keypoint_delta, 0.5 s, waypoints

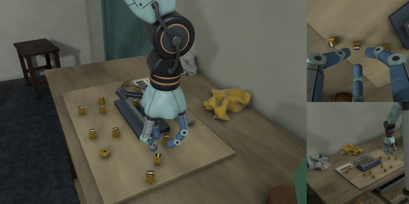R 34 366 411, 1 100 0, 65 -1 76, 31, tips 0 -24 147, 20 12 147, -20 11 147. Base. Camera 449, 3 53 84, 100 -5 0

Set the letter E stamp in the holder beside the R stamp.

R503522493499500493502501502t500500500i500500500m500500500 B500500500
